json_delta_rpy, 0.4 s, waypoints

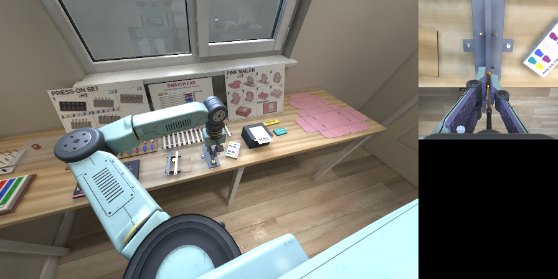R 580 -180 71, 0 0 -100, -10 -100 0, 4. Base. Camera 229 -28 590, 63 -24 -74, -35 -94 0

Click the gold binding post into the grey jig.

{"arm": {"position": {"x": 0.0, "y": -0.1, "z": -1.9}, "rotation": {"roll": 0.1, "pitch": 0.0, "yaw": 0.0}, "grip": 0.00}}
